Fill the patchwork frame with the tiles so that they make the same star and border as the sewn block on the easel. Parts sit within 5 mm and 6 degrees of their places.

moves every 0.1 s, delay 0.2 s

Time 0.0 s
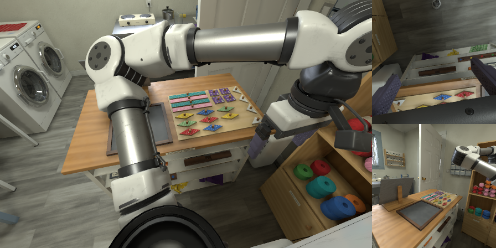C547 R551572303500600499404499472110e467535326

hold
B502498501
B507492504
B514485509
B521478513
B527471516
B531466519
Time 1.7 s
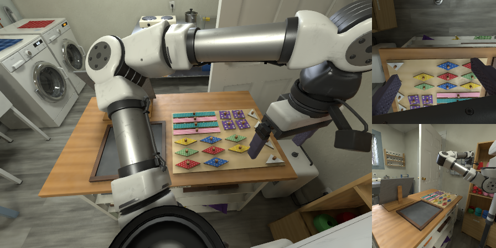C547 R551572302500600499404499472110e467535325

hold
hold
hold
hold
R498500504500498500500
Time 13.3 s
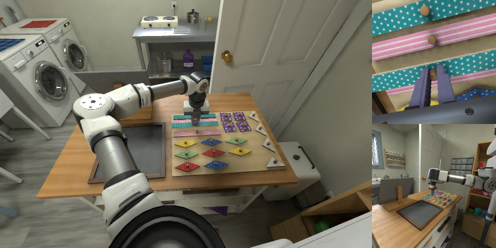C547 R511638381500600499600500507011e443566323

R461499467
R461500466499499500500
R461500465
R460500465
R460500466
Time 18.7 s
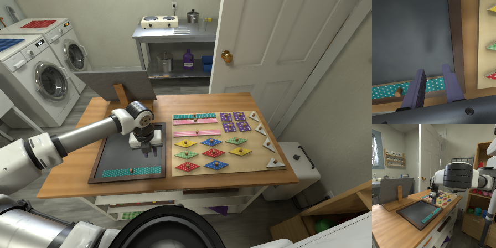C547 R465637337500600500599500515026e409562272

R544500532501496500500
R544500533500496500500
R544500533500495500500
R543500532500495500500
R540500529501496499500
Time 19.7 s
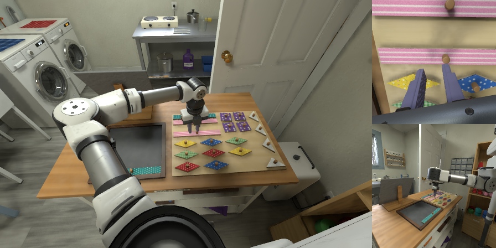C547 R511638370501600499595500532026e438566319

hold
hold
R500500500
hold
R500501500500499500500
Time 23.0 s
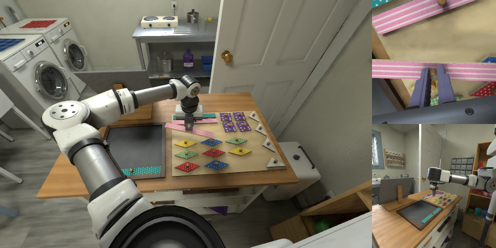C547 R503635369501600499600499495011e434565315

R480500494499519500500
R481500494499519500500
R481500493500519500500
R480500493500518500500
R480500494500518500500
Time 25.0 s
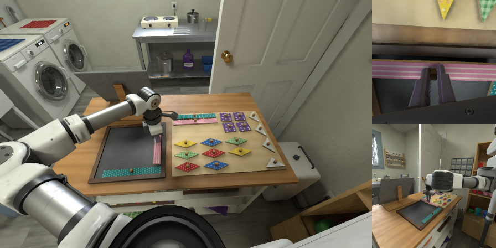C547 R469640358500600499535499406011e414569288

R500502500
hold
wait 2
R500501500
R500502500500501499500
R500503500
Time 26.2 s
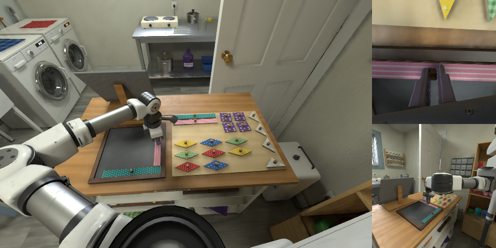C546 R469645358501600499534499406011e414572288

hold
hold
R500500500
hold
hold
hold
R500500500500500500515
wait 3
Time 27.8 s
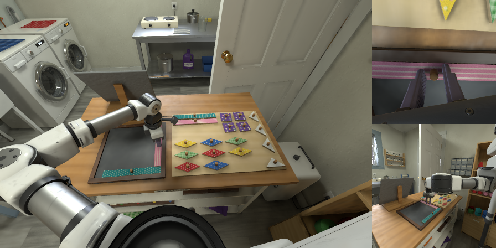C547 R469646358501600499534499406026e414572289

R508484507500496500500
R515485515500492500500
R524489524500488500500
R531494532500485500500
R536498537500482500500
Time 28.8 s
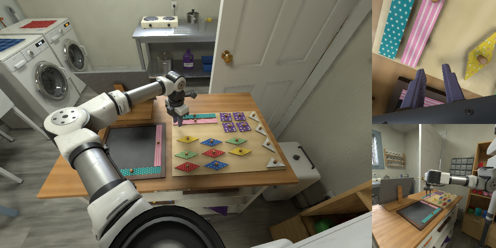C546 R493637383501600498570498429026e432569314

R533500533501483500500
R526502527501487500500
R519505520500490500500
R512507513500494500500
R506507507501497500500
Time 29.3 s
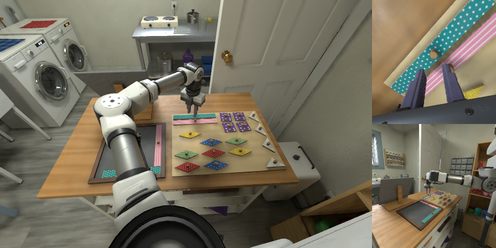C547 R510638400501600498588498452026e453571330

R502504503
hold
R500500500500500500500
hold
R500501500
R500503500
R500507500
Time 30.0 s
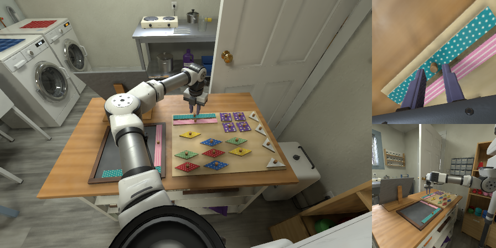C547 R512640403501600498590498456026e458572332

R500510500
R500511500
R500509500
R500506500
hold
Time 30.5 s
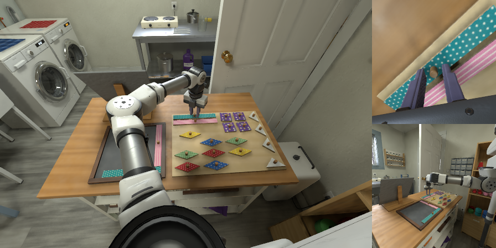C547 R512644403501600498590498456026e458574332

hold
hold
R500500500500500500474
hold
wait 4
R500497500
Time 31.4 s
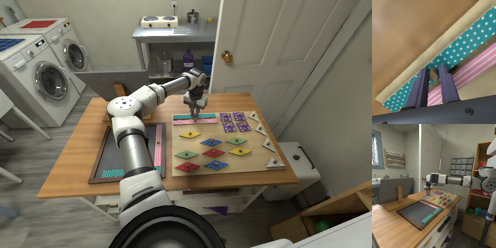C547 R512646403501600498590498456012e458575332

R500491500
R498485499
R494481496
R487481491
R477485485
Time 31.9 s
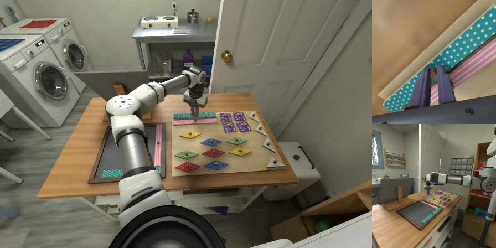C547 R512643403501600499590498456011e458573332

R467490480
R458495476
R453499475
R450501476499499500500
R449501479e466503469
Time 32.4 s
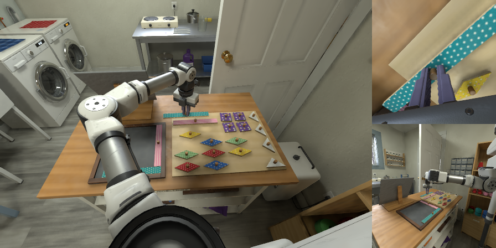C547 R498635394501600499590498456011e444568324

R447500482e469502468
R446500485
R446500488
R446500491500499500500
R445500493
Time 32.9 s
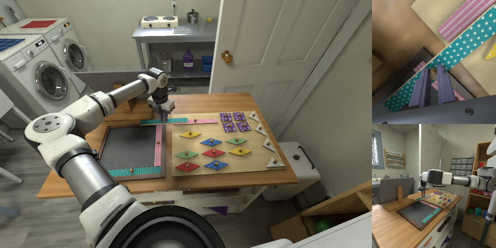C547 R471635383502600499590498457011e426568307

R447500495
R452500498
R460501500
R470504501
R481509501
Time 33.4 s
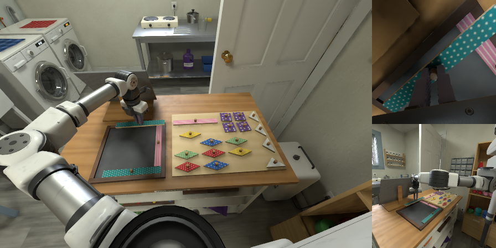C546 R445635380502600499591498458011e418568295

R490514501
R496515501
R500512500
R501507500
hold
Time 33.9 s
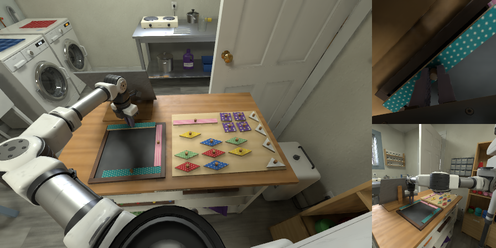C547 R433640380502600499591498458011e417571293

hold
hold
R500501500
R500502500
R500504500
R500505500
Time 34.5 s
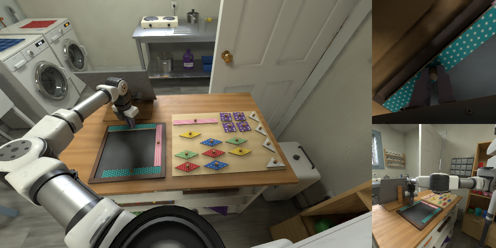C546 R434643380502600499591498458011e417572293

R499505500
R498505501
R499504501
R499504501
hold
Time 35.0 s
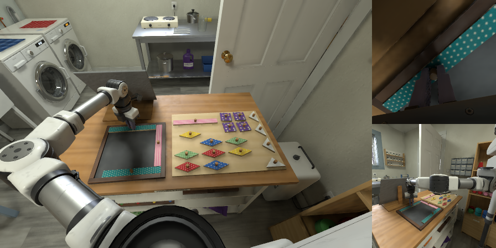C546 R433645381502600499591498458011e417574294

hold
hold
R499501500500500500515
hold
hold
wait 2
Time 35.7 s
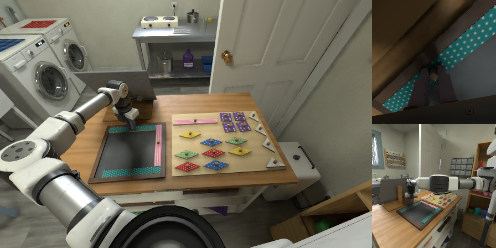C546 R433646381502600499591498458021e417574294

hold
R500497500
R500491500
R503486500
R508484500500499500500
R517485500500497500500
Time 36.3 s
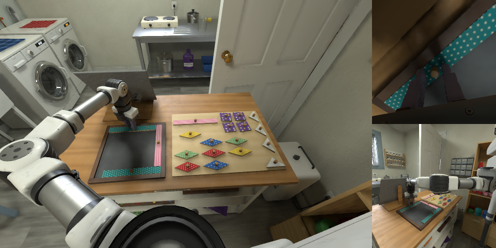C547 R433644381502600499591498458026e417573294

R528488500500495500500
R539493500500493500500
R547497501500491500500
R552499503500491500500
R553500504500491500500e513503520
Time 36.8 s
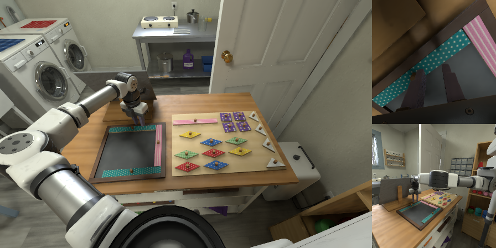C546 R447638381502600499594498466026e418569296

R553500505500491500500e516503523
R552500506500490500500
R552500508500490500500
R552500509500491500500
R551500510500491500500
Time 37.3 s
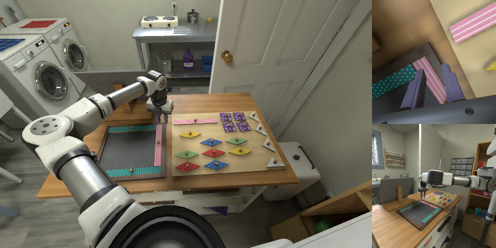C547 R475638383501600499599499483026e426569307

R551500511500490500500
R549500512500491499500
R545500512500492499500
R537501511501493500500
R528503509501495500500
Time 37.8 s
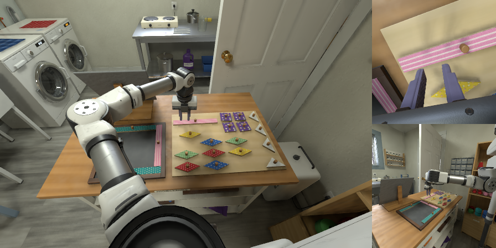C547 R501638389501600498600499500026e441569322

R518505506500497500500
R510506503500498500500
R504505502
R501503501
hold
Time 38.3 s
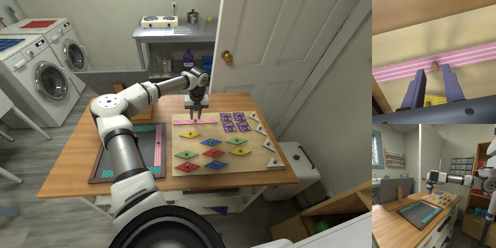C547 R512639393501600498600499507026e451570329

hold
hold
R500504499
R500508499
R500510500
R500510501
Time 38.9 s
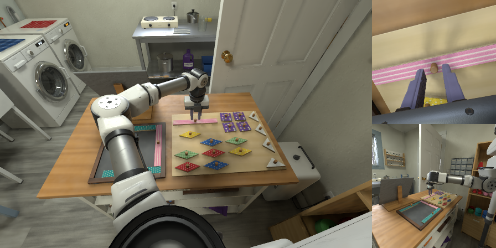C546 R513641393501600499600499507026e451571329

R500508500
R500505500
hold
hold
hold
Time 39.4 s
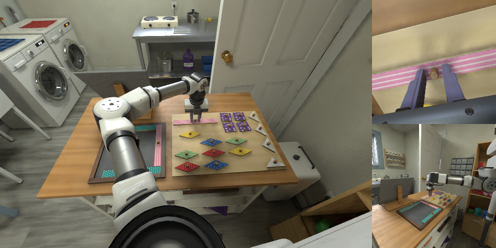C547 R513645393501600499600499507026e452573329

R500500500500500500474
hold
hold
hold
hold
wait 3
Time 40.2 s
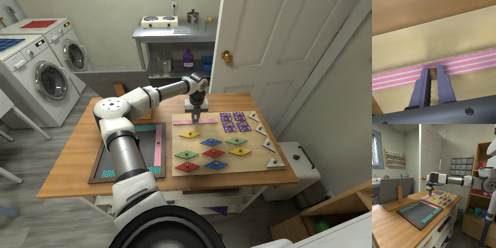C547 R513645393501600499600499507011e452573329

R500497500
R500490500
R498484499500501500500
R494480497500503500500
R486481493500506500500
R476485489500510500500
R468491486500514500500
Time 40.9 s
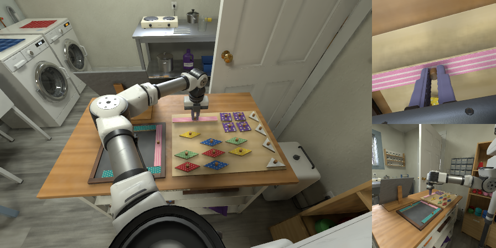C547 R512640392501600499600499505011e450570328

R461496483499516500500
R458500481499518500500
R457501480500519500500
R457500480500519501500
R457500480500519501500e472502469
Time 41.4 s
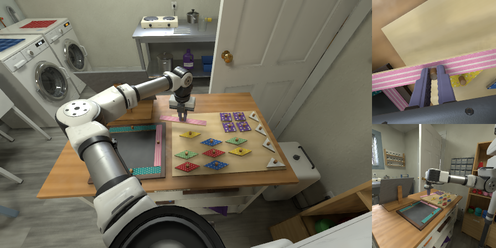C547 R494635384501600499598499479011e436567317

R457500480499519500500
R456500480499518500500
R456500480500518500500
R457500480500519500500
R457500481500519500500
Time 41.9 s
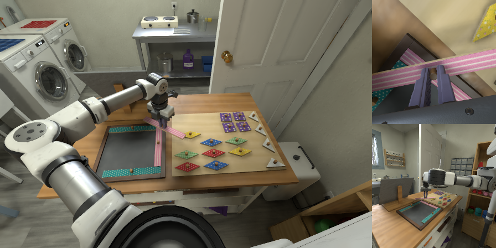C547 R472635374501600499585499447011e421568300

R457500481500519501500
R457500480499519501500
R457500480499519500500
R457500480500519500500
R457500480500519500500
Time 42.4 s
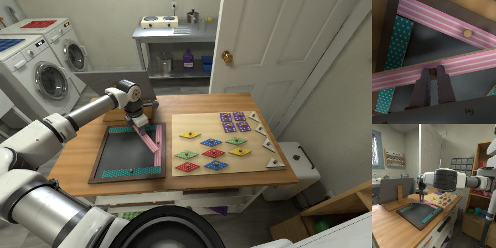C547 R449635363500600500561500421011e412567282

R457500481499519500500e493504471
R456500481499518500500e494505472
R459500481500518500500
R463499483500516500500
R471502486499513500500
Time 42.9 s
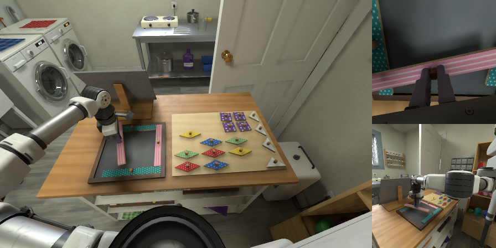C547 R426635353501600500531499405011e407568265

R479506490499509500500
R487511494500506500500
R494514497
R498514499500501501500
R499510500
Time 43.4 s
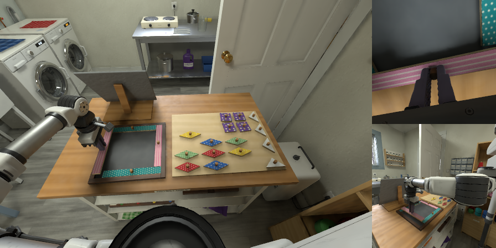C547 R412638346502600500510499400011e406570257

R500505501
R500502500
hold
hold
hold
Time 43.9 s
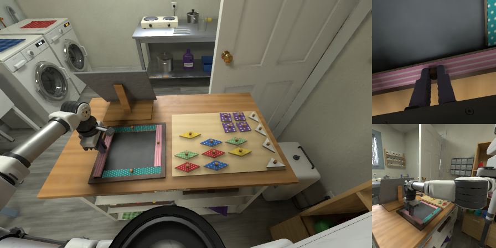C547 R411643346501600500509499400011e406572257

R500501500
R500502500
R500504500
R500505500
R500505499
R499505498
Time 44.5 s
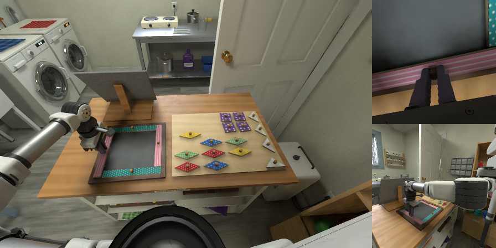C547 R411644346501600500509499400011e406573257

R499505499
R499504499
hold
hold
R499501499500500499515
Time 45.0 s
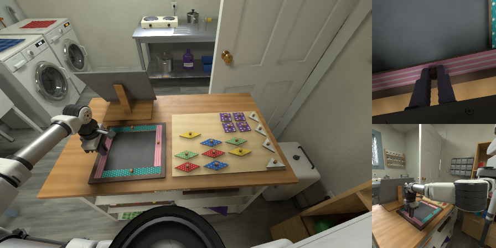C547 R411646345501600500509500400011e406574257

hold
R499501499500500500500
hold
hold
hold
R501498500
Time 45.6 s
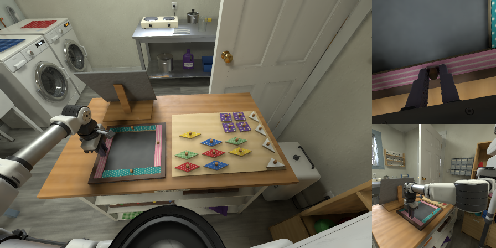C547 R411646345502600500509500400025e406574257

R500494500
R501489500
R505485502
R512484504
R524486509
